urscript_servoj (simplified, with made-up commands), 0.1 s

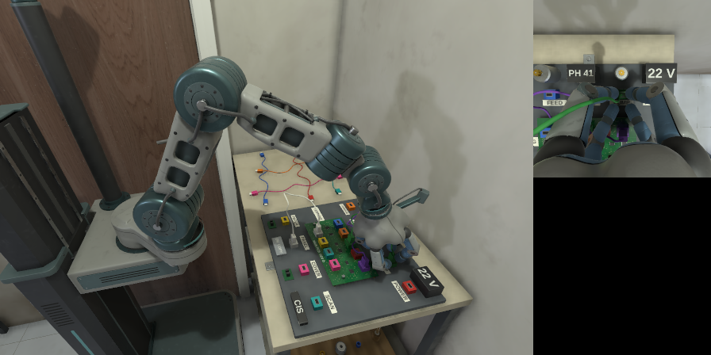R joints 47 -29 21 106 -8 32 122, 632 -234 52, 37 0 -93, -66 -71 -26, 24, tips 0 -21 158, 21 0 158, 0 21 158, -21 0 158. Torso joints 544. Base. Camera 295 -598 562, 14 82 -56, 98 -20 -5
servoj([0.8287, -0.5056, 0.3686, 1.8432, -0.1356, 0.5583, 2.1276])
rq_move(218)
set_thumb([0.000, -0.021, 0.158])
set_index([0.021, 0.000, 0.158])
set_middle([0.000, 0.021, 0.158])
set_ring([-0.021, 0.000, 0.158])
set_torso([0.544])
set_base([0.000, 0.000, 0.0000])

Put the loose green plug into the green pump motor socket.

servoj([0.8264, -0.5019, 0.3676, 1.8307, -0.1406, 0.5706, 2.1253])
rq_move(222)
set_thumb([0.000, -0.023, 0.157])
set_index([0.022, 0.000, 0.158])
set_middle([0.000, 0.016, 0.158])
set_ring([-0.016, 0.000, 0.158])
set_base([0.000, 0.000, 0.0004])
